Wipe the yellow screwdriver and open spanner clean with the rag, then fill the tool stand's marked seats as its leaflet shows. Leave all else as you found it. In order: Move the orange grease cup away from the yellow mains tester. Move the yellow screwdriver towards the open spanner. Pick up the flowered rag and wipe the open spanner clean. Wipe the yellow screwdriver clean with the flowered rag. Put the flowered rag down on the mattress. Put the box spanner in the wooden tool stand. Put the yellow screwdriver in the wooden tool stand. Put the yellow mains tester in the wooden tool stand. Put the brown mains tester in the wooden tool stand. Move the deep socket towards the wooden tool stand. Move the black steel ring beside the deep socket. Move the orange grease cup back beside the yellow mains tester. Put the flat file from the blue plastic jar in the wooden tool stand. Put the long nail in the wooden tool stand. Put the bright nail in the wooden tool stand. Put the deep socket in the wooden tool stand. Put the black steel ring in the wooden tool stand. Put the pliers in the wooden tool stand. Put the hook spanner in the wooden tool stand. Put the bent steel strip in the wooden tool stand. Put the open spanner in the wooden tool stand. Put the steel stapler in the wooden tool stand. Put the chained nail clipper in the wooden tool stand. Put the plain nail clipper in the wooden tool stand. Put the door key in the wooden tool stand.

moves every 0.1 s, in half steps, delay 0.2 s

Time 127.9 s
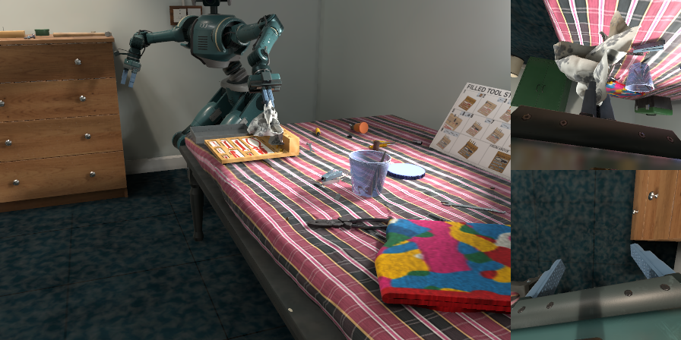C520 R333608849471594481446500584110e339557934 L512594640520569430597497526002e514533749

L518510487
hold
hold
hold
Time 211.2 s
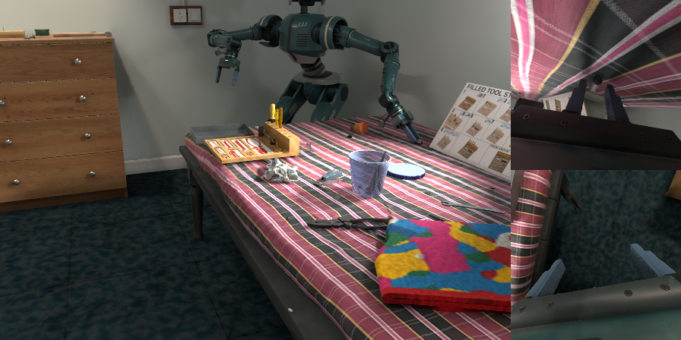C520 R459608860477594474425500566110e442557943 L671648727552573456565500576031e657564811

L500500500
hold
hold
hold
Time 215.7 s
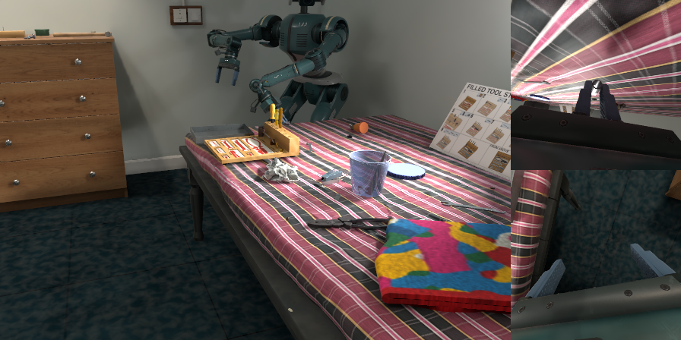C520 R459608860477594474425500566110e442557943 L532643778561573468547500588014e567573802

L502514500
hold
hold
hold
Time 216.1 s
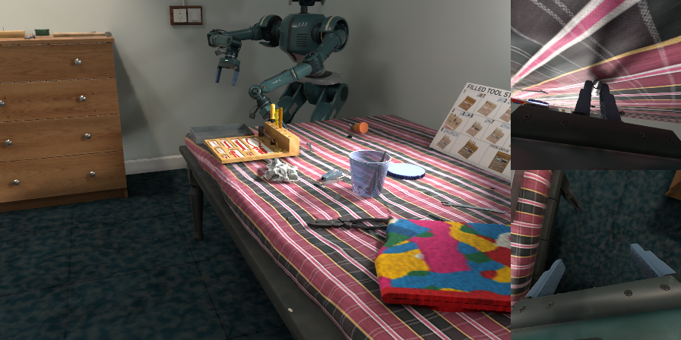C520 R459608860477594474425500566110e442557943 L532648778560573467547501588014e566575804

L500504500
L500508500
L500510500
L500500500
hold
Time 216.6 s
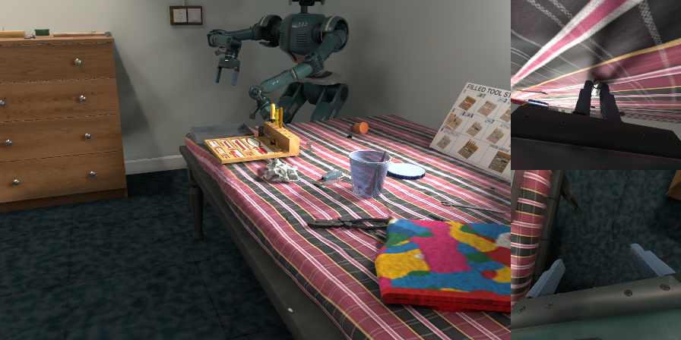C520 R459608860477594474425500566110e442557943 L532648778560573467547501588014e566576804

hold
hold
hold
hold
L500500500500500500512
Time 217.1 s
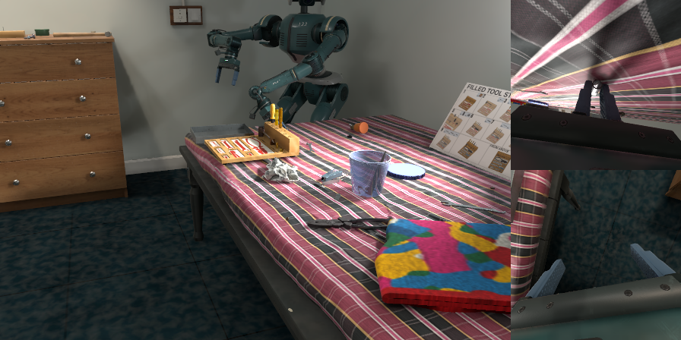C520 R459608860477594474425500566110e442557943 L532648778560573468547501588014e566576804

hold
hold
hold
hold
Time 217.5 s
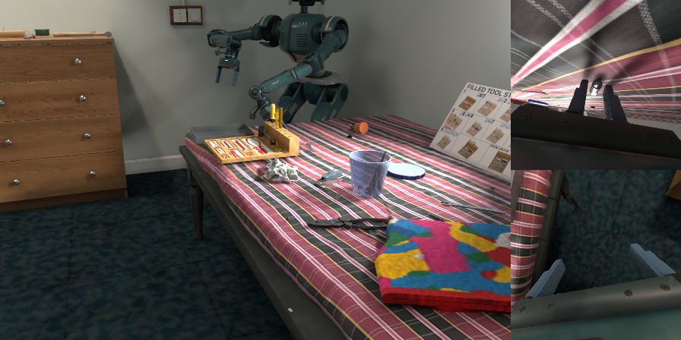C520 R459608860477594474425500566110e442557943 L532648778560573468547501588026e566576804

hold
L487476506
L476450513502500500503
L486434510503496505500
L512436498503490508508e535458464
L555458481506480517500e582460447
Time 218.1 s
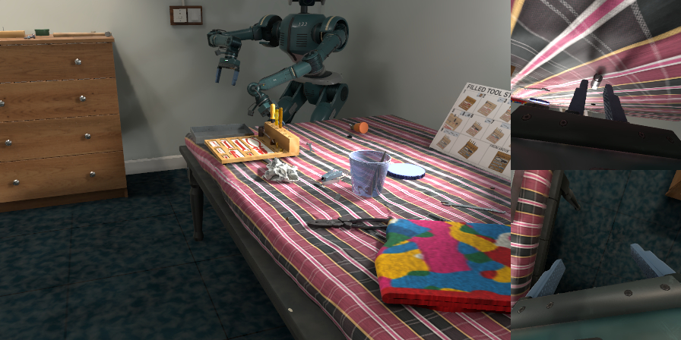C520 R459608860477594474425500566110e442557943 L529641780559574468547500588029e567571802

L591482466509470525506
L609496458508466529500
L611502457506466531506
L611504457504466531500
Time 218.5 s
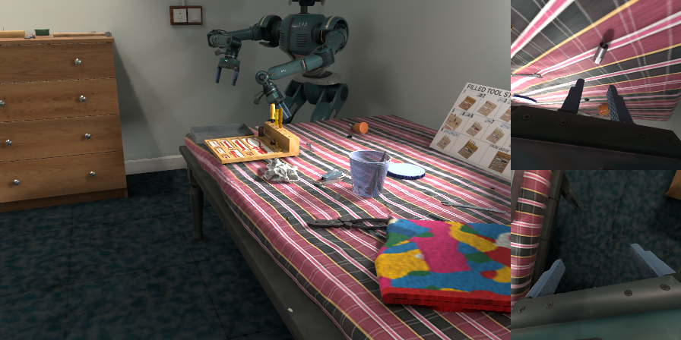C520 R459608860478594474425500566110e442557943 L540633776553582479534502594040e582566793

L609504456502466531506
L607504456502468531500
L607502456504468531505e620472522
L607500454504468531500
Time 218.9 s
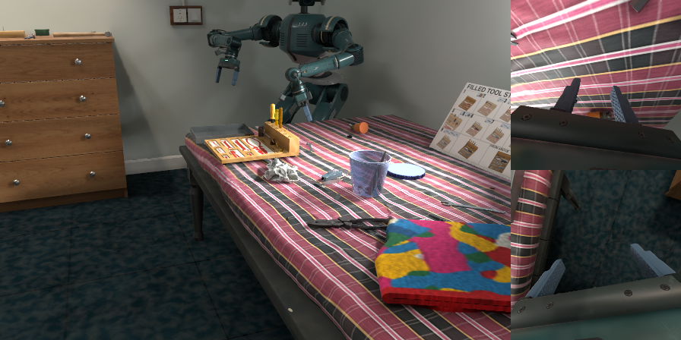C520 R459608860477594474425500566110e442557943 L564634767536593493508504600053e615563790

L605500454502468531506
L607502454498468530500
L599500455496470528500
L563498470496480518500
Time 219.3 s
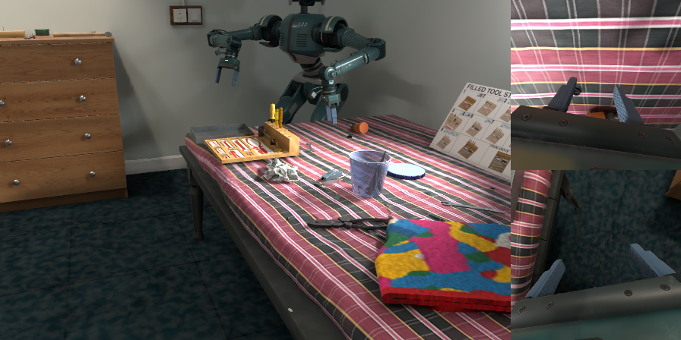C520 R459608860477594474425500566110e442557943 L588635757513599501483501599064e640557797

hold
hold
hold
L506518503500500500485
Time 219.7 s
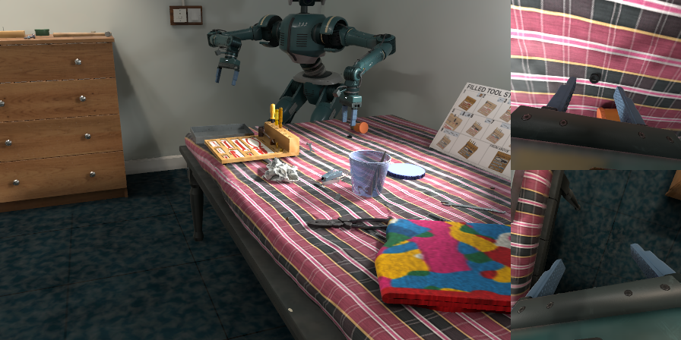C520 R459608860477594474425500566110e442557943 L601635751499600500468500595064e650554803

L512536504500500500473
L514542504
L512540504
L506532503
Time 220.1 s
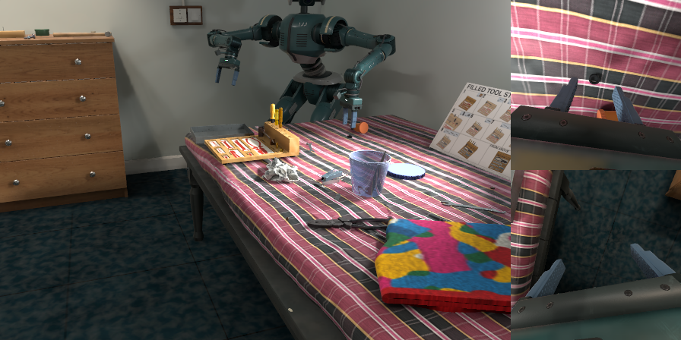C520 R459608860477594474425500566110e442557943 L603638751499600500468500595054e650554803

L502528500
L502526500
L500524500
L500514500
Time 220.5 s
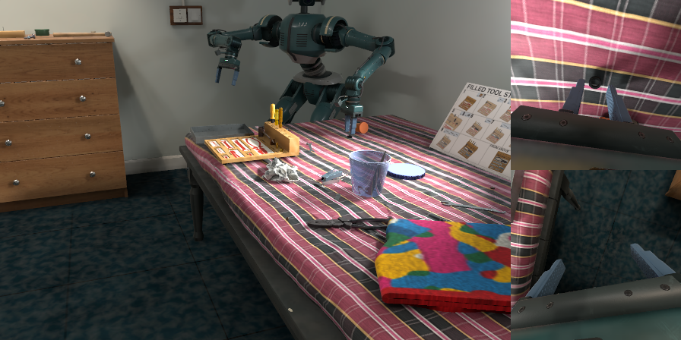C520 R459608860477594474425500566110e442557943 L604646752499600500468500595037e649557802

L500504500
hold
hold
L500502500
L500508500
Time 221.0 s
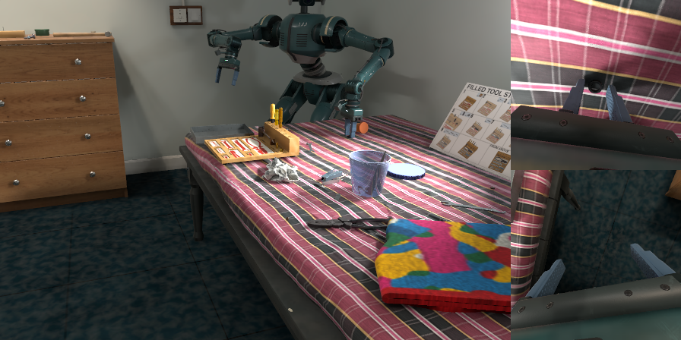C520 R459608860477594474425500566110e442557943 L604649752499600500468500595037e648558802

L500512500
L500512500
L500500500
hold
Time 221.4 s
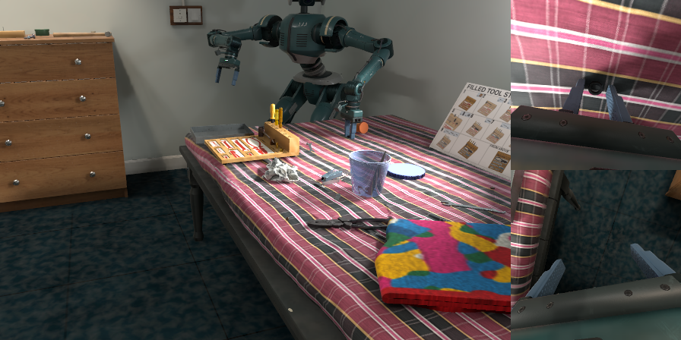C520 R459608860477594474425500566110e442557943 L604650752499600500468500595037e647558801

hold
hold
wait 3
L500502500500500500463
hold
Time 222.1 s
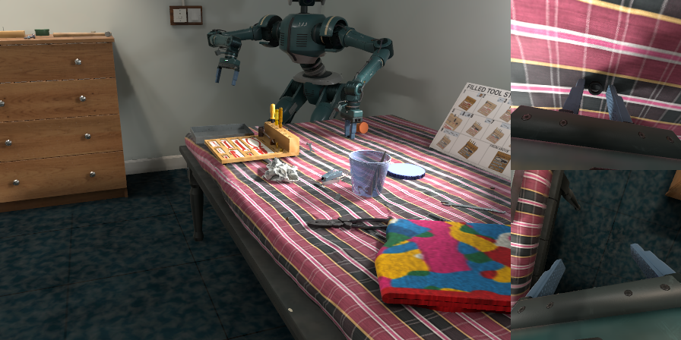C520 R459608860477594474425500566110e442557943 L604650752499600500468500595037e647558802

hold
hold
hold
hold
